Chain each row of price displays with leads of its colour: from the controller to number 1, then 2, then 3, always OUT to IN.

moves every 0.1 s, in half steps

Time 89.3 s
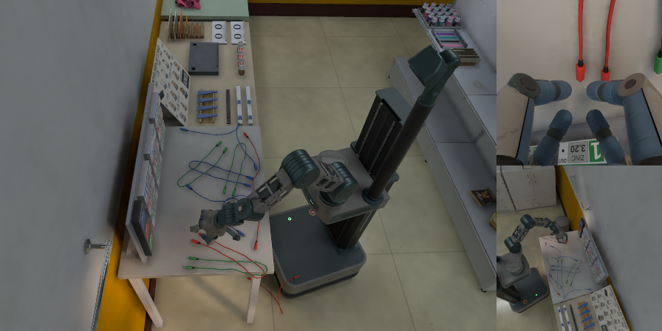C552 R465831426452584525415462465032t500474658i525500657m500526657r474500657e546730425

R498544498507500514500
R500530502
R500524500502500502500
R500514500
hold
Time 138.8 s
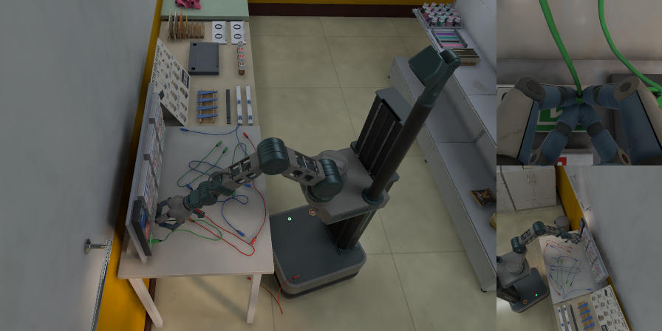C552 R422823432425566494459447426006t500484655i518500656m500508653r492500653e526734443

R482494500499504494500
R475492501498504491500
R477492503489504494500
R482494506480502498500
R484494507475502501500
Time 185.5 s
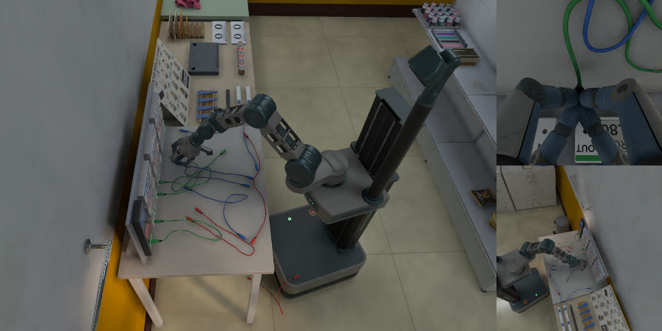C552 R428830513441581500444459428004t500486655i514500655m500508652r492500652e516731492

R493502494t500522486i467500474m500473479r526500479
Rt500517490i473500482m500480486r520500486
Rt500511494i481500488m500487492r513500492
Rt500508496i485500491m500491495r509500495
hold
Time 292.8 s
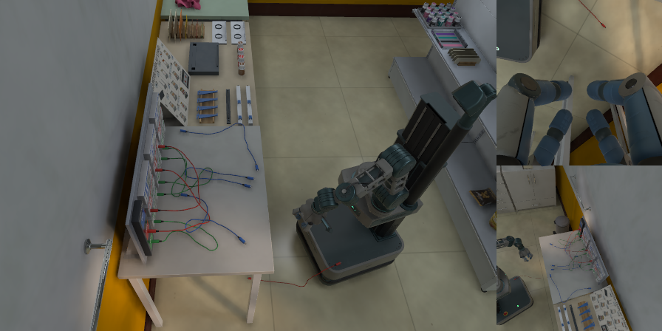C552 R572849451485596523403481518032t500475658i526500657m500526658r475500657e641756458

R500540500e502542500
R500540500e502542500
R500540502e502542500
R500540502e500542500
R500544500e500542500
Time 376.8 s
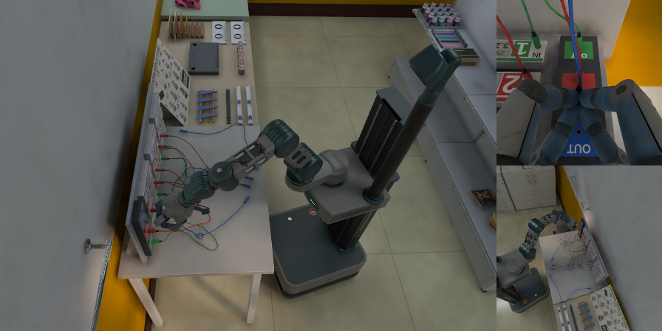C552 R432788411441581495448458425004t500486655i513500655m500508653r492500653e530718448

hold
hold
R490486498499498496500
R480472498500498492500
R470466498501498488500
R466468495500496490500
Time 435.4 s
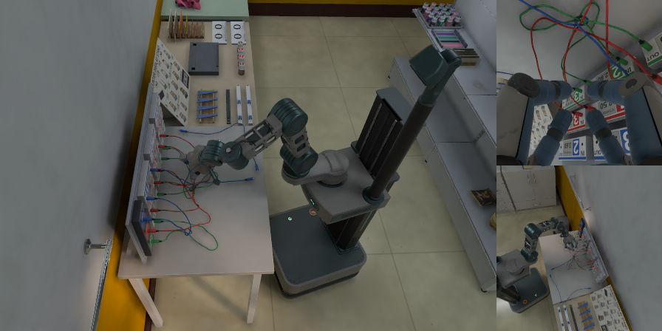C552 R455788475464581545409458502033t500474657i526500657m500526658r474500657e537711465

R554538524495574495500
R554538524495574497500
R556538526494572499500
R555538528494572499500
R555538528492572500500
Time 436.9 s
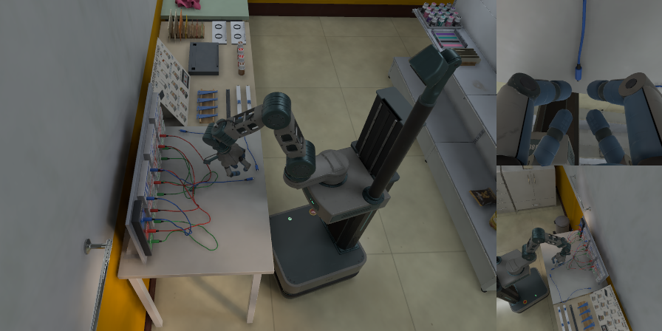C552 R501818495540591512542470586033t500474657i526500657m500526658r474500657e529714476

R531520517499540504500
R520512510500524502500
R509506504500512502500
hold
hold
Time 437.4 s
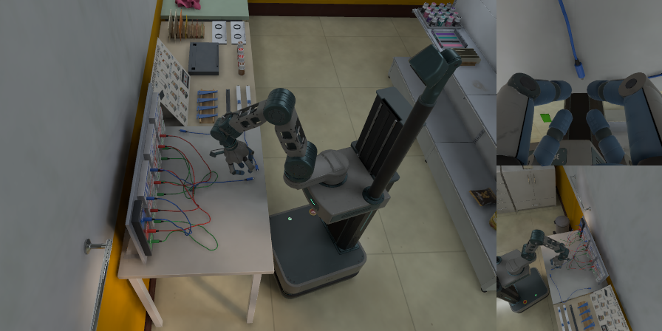C552 R507822498539592501564473572033t500474657i526500657m500526658r474500657e531713480

R504514501500492492500
R510532502502482482500
R514552501504472472500
R518562500505468468500
R516558499503474474500
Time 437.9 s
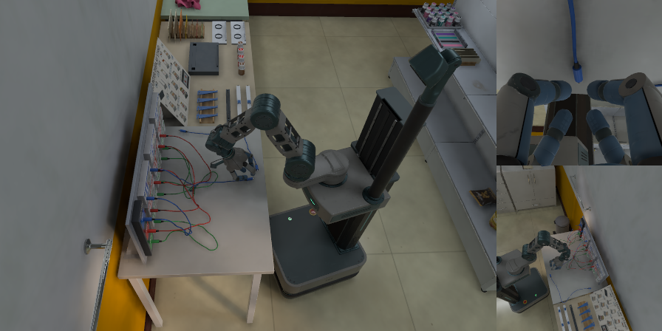C552 R510831498554584510545461580033t500474657i526500657m500526658r474500657e518721479

R508546500503484484500
R504532501
R502524500
R500514500
Rt500506500i495500500m500494500r506500500
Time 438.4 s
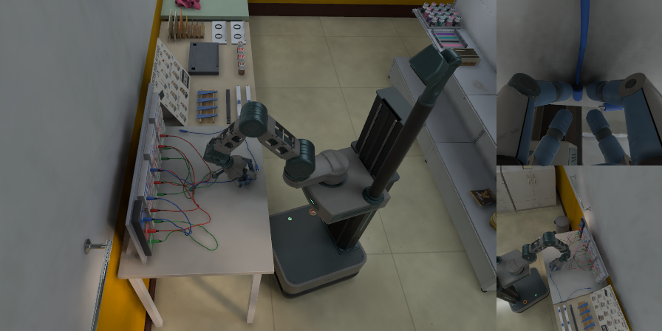C552 R511839499559580516536457583031t500476657i524500657m500526658r474500657e510727478

Rt500510501i490500501m500488500r512500500
Rt500505501i495500501m500493500r506500500
Rt500510494i484500492m500482491r517500491
Rt500519486i470500478m500470478r529500479
Rt500523484i465500474m500468475r532500476
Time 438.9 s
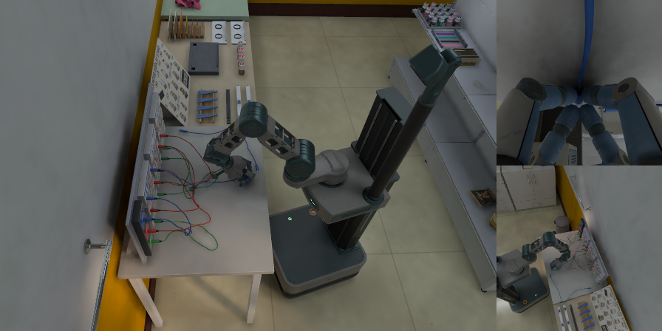C552 R511840499558580516536457583007t500484655i516500656m500509653r490500652e510728478

Rt500518490i473500482m500480486r520500487
Rt500511495i482500490m500489494r511500494
Rt500510496i483500491m500490495r510500495
hold
Ri482500490r511500494
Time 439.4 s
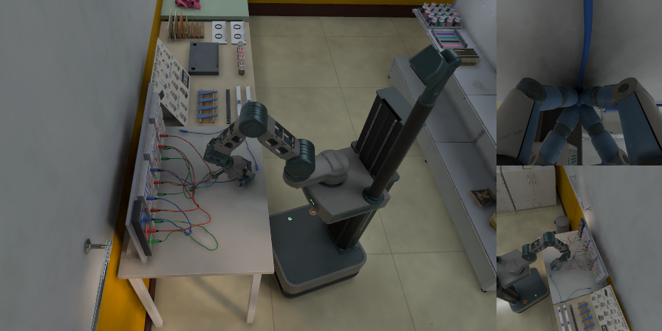C552 R511840499558580516537457583006t500484656i516500656m500509653r490500653e510728478

hold
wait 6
R498496500500498500500
R496488499
R492474500500492500500
R485458501500486500500
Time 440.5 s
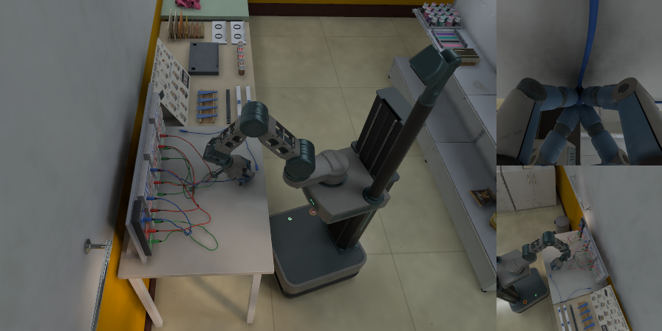C552 R510837499558580517534457584006t500484656i516500656m500509653r490500653e511726477

R478442499500474500500
R471430502500464500500t500512493i479500488m500486491r514500492
R466426505500454498500t500515492i475500485m500482489r518500489
R466430507500446498500t500518489i471500481m500478485r521500485
R463440509500440498500t500521487i468500477m500475481r525500481
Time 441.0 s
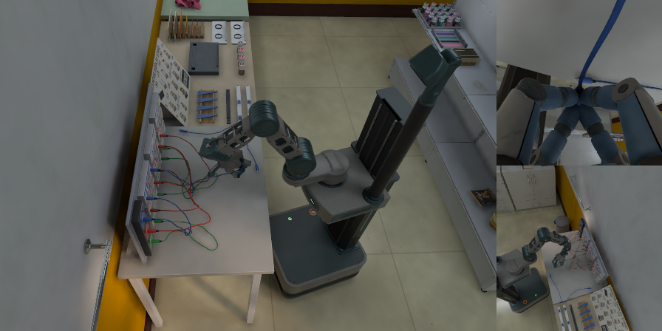C552 R503820500548580535504458591005t500485655i516500656m500509653r491500653e519719471

R465450513500438500500t500523485i465500474m500472478r528500478
R464458515502436500500t500525484i463500471m500469474r531500475e536480495
R466460517502434498500
R466462517500434498500
R464462515500434500500
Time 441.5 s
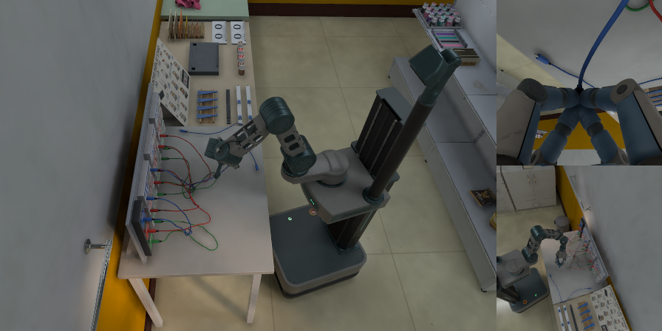C552 R492808504521580556454458578003t500486655i514500655m500508653r491500652e530713470

R464464517500436500500t500523485i466500474m500472477r528500478
R461468520500436500500t500520488i469500478m500475481r525500482
R456472523500436500500t500521487i469500477m500474480r526500481
R453474527500434500500t500523485i465500473m500471476r529500477
R451478528500434500500t500524483i464500470m500469474r531500474
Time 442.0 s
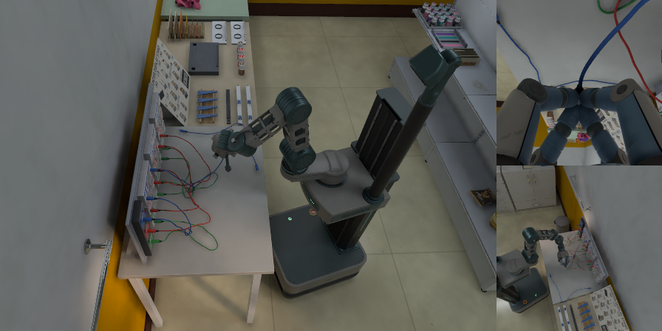C552 R481800510487580558418458539003t500486655i514500655m500508653r491500653e543709478

R449480530500436500500
R447480529498436500500
R448480532498434500500
R446482531498434502500
R444482531498438502500
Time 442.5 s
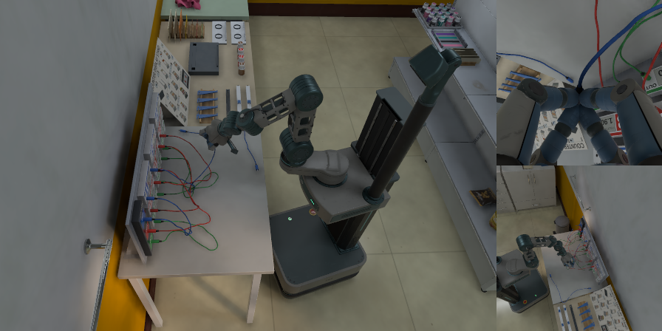C552 R466795517457581541410459487003t500486655i514500655m500508653r491500652e554707493

R436484529498442500500
R429484528498444500500
R421486526498450500500
R417486523498454500500
R413488522498456500500
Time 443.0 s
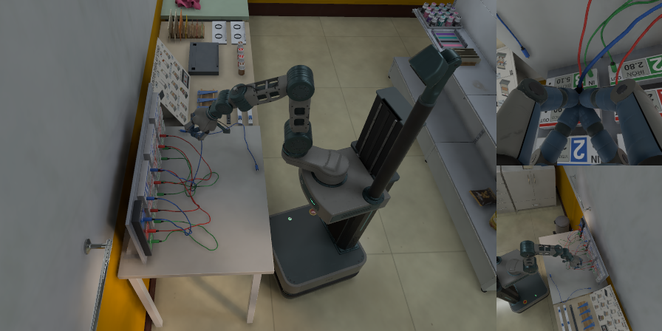C552 R447791523444581516425459447003t500486655i514500655m500508653r491500652e548708505

R413490524498458502500
R420492522498462502500
R433494518500468502500
R452496512500478502500
R470498508498486500500
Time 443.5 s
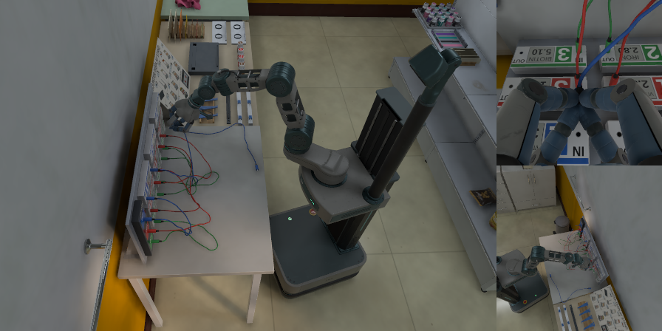C552 R428789527441581498445459427003t500486655i514500655m500508653r491500652e533713515

R485498505t500523485i466500474m500472477r528500477
R495500503500498500500t500518489i473500481m500478484r522500484
R500500500t500512494i480500488m500486491r515500491
R500500498500500502500t500509495i484500491m500490494r510500494
hold
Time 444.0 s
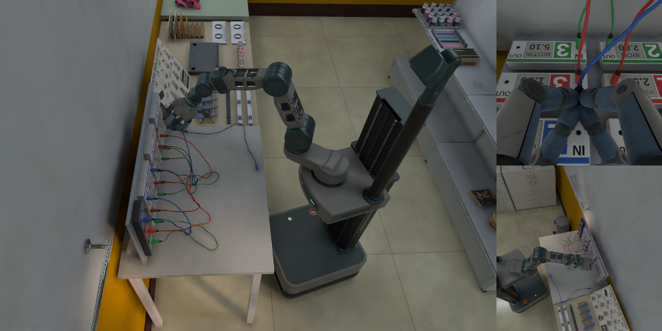C552 R426788527442581496447459426004t500486655i514500655m500509653r491500653e531714516

R500500500t500510495m500489493r511500493
hold
R494492501500498498500
R484476499501496496500
R474466498501496494500
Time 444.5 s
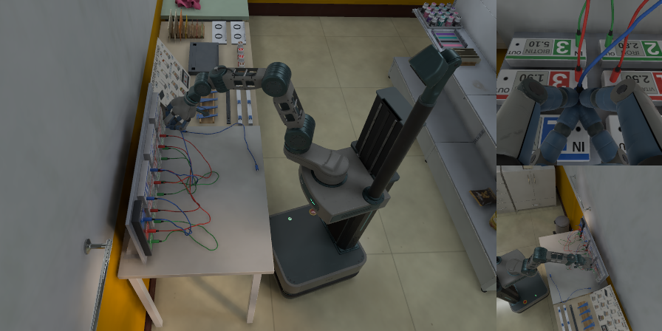C552 R425787527442581496448459425005t500485655i514500655m500509653r490500653e530715517

R468464497501494494500
R468472497501496496500
R473486500500498498500
R484496499499500504500t500512494i482500489m500486491r514500491
R492496500497500514500t500515492i478500486m500482488r518500488
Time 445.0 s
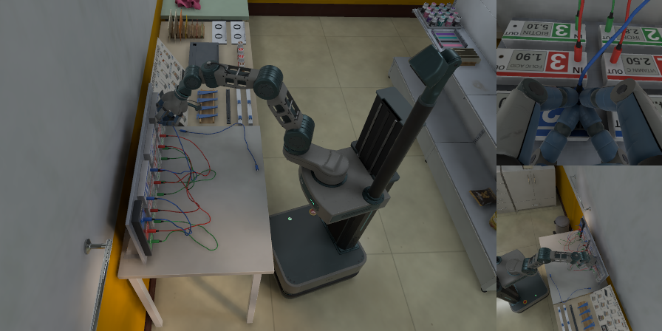C552 R418781527445584494449461423005t500485655i514500655m500509653r490500653e524719517

R494492501498500520500t500517490i474500482m500478485r522500485
R490492500498500520500t500520487i470500478m500475481r525500481
R486494499495500513500t500523485i466500474m500472477r528500478
R484494501490500508500t500525483i463500471m500469474r531500474
R485498505481500502500i463500470
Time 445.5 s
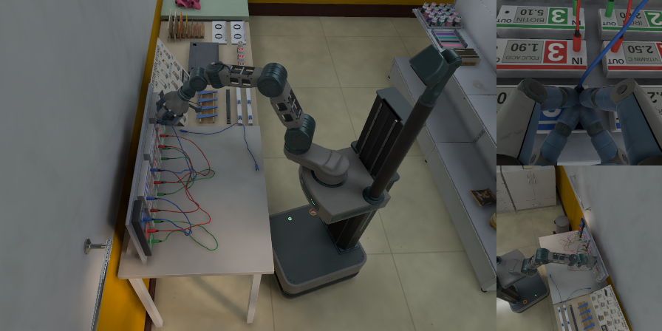C552 R416780527436576491453452426004t500485655i514500655m500508653r491500653e527717519

R489498506473500502500
R489498504
R490498500501500504500
R489498494518500504500
R488498491530500504500
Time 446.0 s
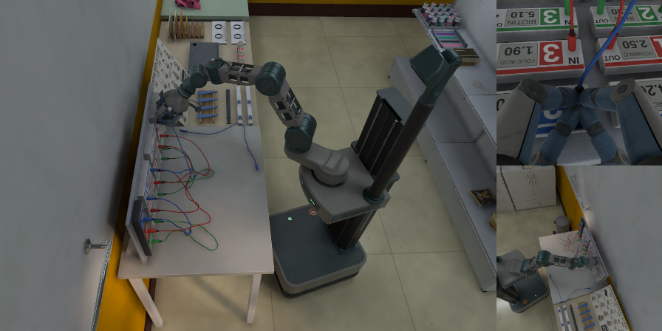C552 R416780527436576486453448429004t500485655i514500655m500508653r491500653e526719521

R488498491532500505500
R488496491527500506500
R487496495513500505500
R486496499495500503500
R483496503487500503500
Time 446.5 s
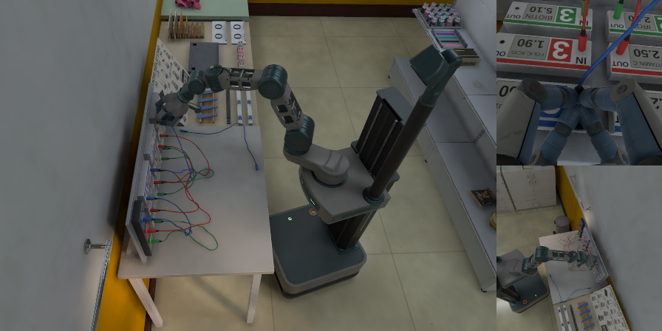C552 R416780527436577497453459422004t500485655i514500655m500508653r491500653e527716515

R484496501489498504500
R484498501495500505500
R484498499
hold
hold
R490498498
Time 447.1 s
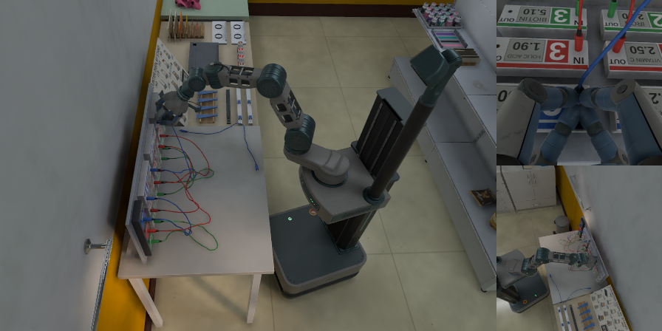C552 R416780527437577494453455424004t500486655i514500655m500508653r491500653e526717517

R496500499
R500500498
R506500499
hold
hold
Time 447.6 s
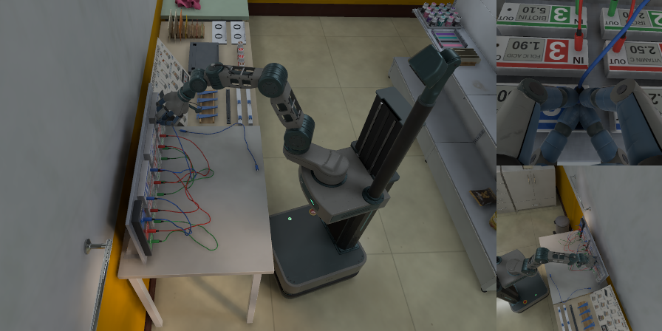C552 R416780527435576494454454424004t500485655i514500655m500508653r491500653e528716517

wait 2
R502500498i464500471r530500475
Rt500517489i473500481m500479484r521500484
R500500500t500502498i494500495m500499498r501500498
Rt500491502i510500502m500515504r485500504
Rt500489503i513500503m500517505r484500505
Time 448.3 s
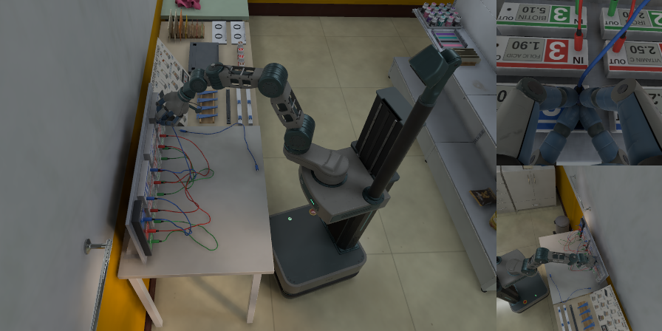C552 R416780527435576493454454424009t500484655i515500654m500511653r488500653e528716517

R502500500t500488503i514500503m500514504
R502498500t500491502m500509503r489500504
R504494499t500498500i503500500m500508502r489500503
R510488500t500501499i499500500m500508502r489500503
R520482502t500503499m500507502r489500503
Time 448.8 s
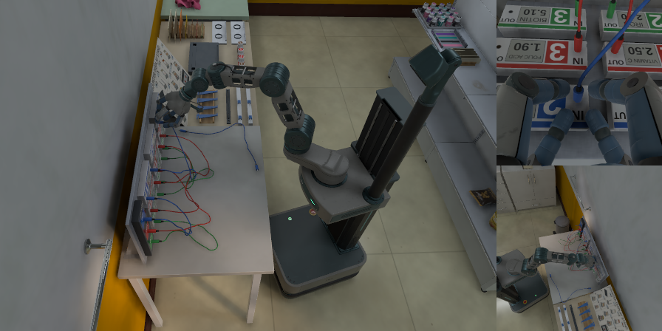C552 R418779527435576493454454424033t500472658i527500657m500524657r478500656e530715517

R534480505m500502501
R545488512498502498500m500499500r500500501
R548500523499504496500m500497499r504500499
R549526539500508492500r505500499
R547550555501512488500
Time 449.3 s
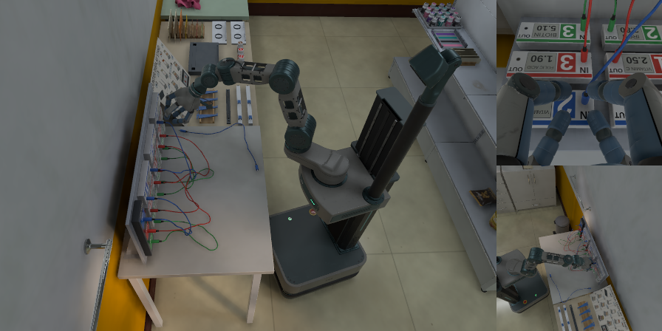C552 R429778532437577495450455426033t500475657i526500657m500526657r473500658e538712518

R541572568501514484500m500499500
R535586577500516482500
R522592578500518482500
R509592580499518484500
R492592576499518484500
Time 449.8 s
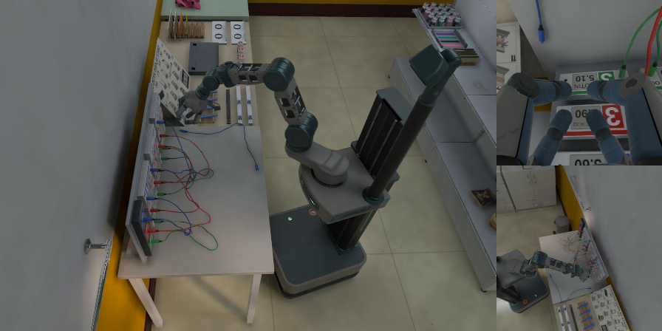C552 R437800551449586503434464434032t500475657i526500657m500525657r474500658e532716525

R479592577499518484500
R473582568499516485500
R475570558499514487500
R481548541500510492500
R488532526499506496500
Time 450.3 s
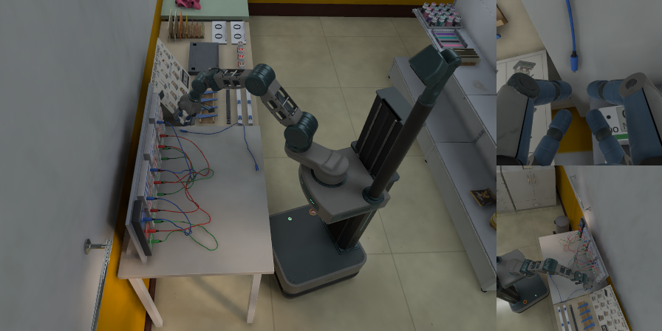C552 R432820568461592508422472444032t500475657i526500657m500525657r474500658e517731535

R494514511
hold
hold
hold
hold
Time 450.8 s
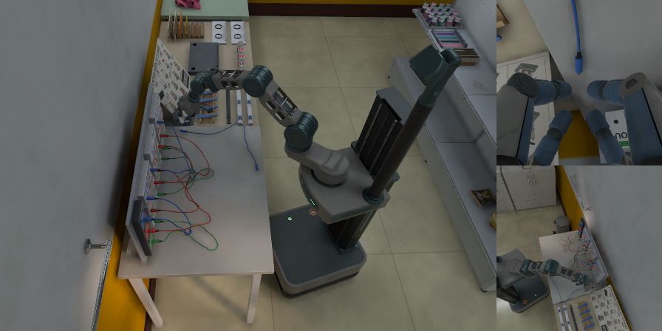C552 R431822570462592508421472445032t500475657i526500657m500525657r474500658e515733536

R498516500503500507500
R498534500504502517500
R498554502506502528500
R498562502509500533500
R498558500507500524500
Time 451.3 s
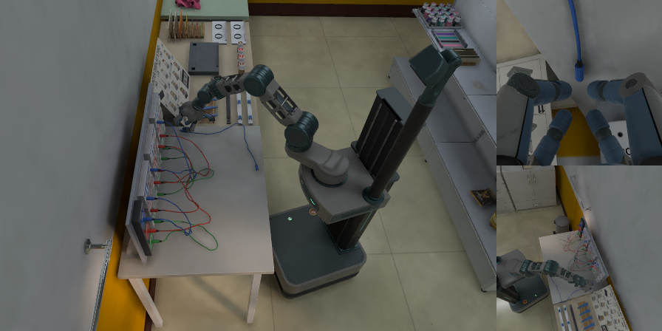C552 R430832570447584512427462444032t500475657i526500657m500525657r474500658e516733537

R498544500503500515500
R500530500
R502522500
R500512500
R500506500
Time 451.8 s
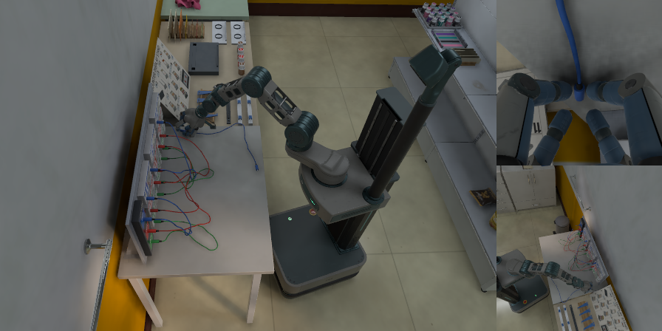C552 R429839570441580513429457443031t500475657i525500657m500525657r474500658e514737539

Rt500499501
Rt500504501i496500501m500494500r506500500
Rt500510501i490500501m500488500r512500500
Rt500504500i497500500m500496499r504500499
Rt500511494i483500491m500482491r519500491
Rt500520486i469500478m500470478r531500478
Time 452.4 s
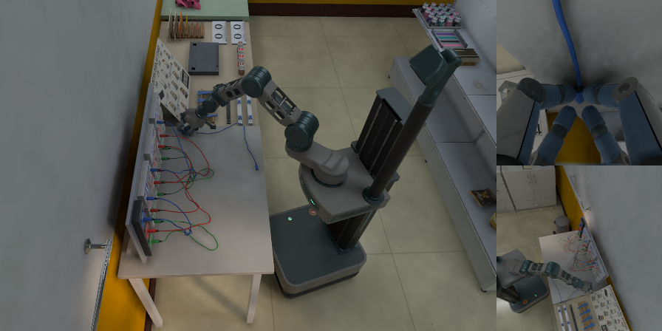C552 R429839570442580513429458443016t500482657i519500657m500516656r483500656e514737539

Rt500521486i467500477m500470478r531500478
Rt500514492i476500486m500484490r516500490
Rt500509496i485500492m500491495r510500495
hold
hold
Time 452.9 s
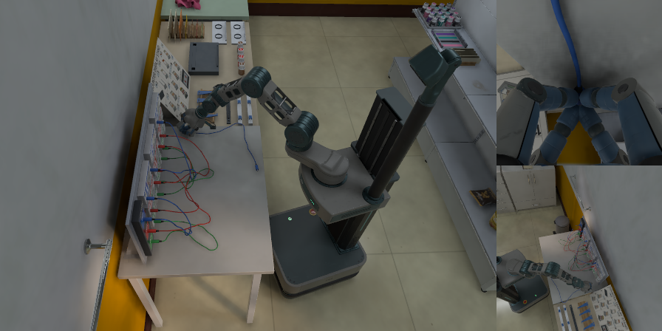C552 R429839570442580513429458443005t500486654i514500655m500509652r491500653e514737539

hold
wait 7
R500496498
R502490498
R503474497502498500500
R506458493502496500500
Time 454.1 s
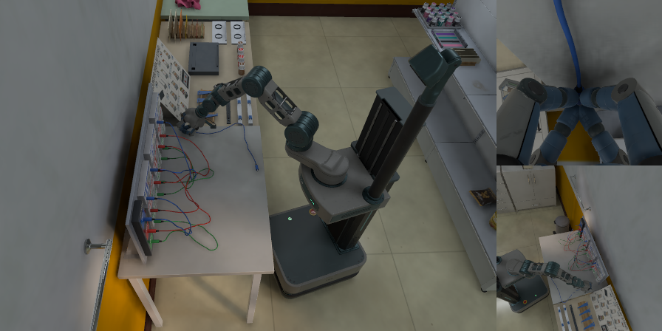C552 R430837570441580513430458443005t500486655i514500655m500510652r491500653e515735538

R506438489500492500500e533464497
R505422485498488500500
R503412484498484500500t500510495i482500490m500487493r513500492
R498410481500484498500t500513493i478500487m500483490r517500489
R490410479500484498500t500516490i474500483m500479486r521500485
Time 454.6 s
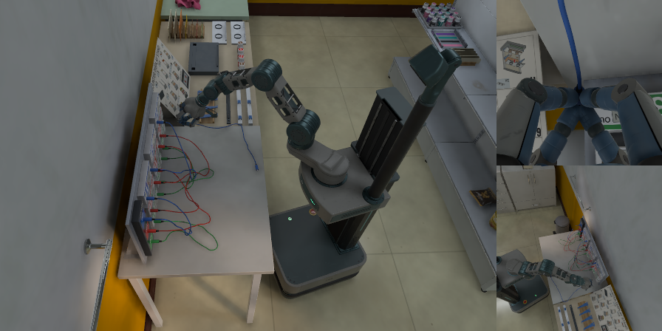C552 R431817566441580507436458436005t500486655i514500655m500509653r491500653e524726536

R483412482500486498500t500519488i471500479m500476482r524500482
R479414481498486500500t500521486i467500475m500473479r527500478
R478416481498486500500t500521487i468500476m500474480r526500479
R481424486500488498500t500516491i474500483m500481487r520500486
R484436488500490498500t500515491i475500484r519500487
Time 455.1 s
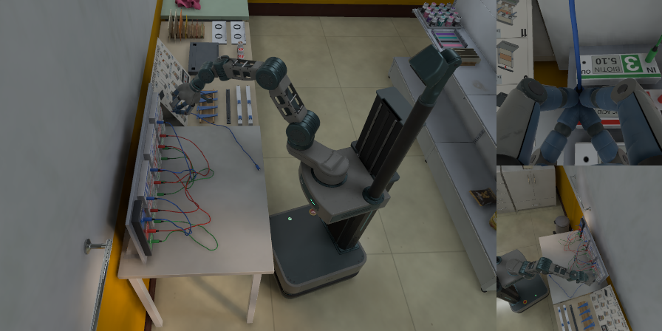C552 R427797561441581500443458429004t500486655i514500655m500508652r491500652e527722534

R488456491t500510495i483500490m500489493r511500493
R493472494500496500500t500509495i485500491m500490494r510500494
R497486497
hold
hold
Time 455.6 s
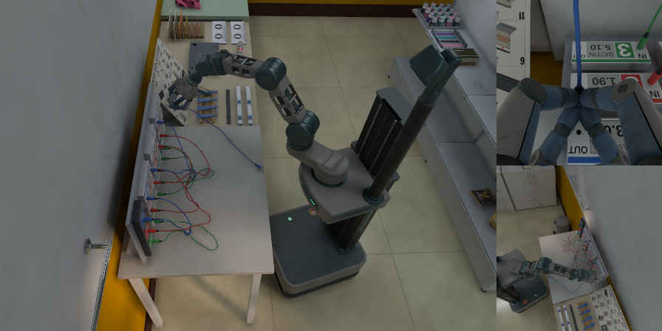C552 R424788559442581498446459426005t500485655i514500655m500509653r490500653e527722534

hold
hold
hold
R490486500499500504500
R482470498499500506500
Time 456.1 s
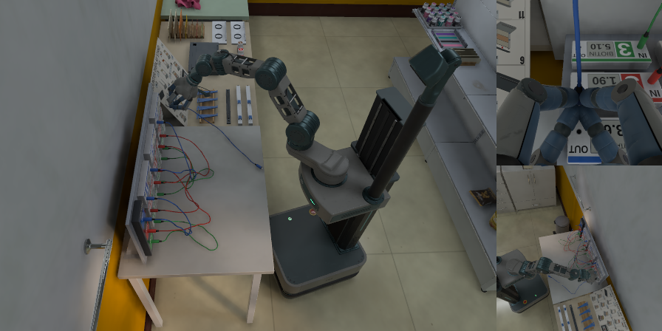C552 R424787559441581498446459426005t500485655i514500655m500509653r490500653e527722534

R474464498498498508500
R470466498500498508500
R472478498
R478490497499500504500
R484496499499500504500
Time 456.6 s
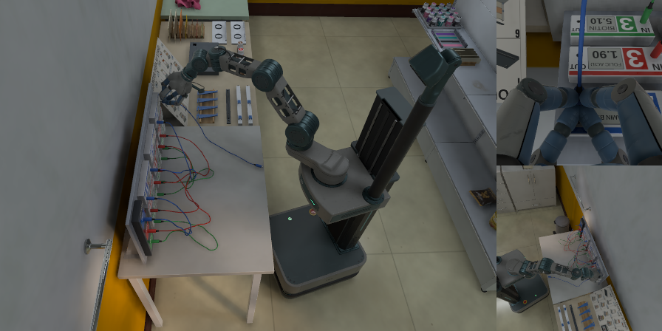C552 R417781559437578497449456426005t500485655i514500655m500509653r490500653e523725534

R489494502499500504500
R486492499499500504500
R482494498497500503500t500512494i480500488m500485491r515500491
R482496500489500504500t500515491i476500484m500481487r519500487
R485498503481500502500t500518489i472500481m500478484r523500484
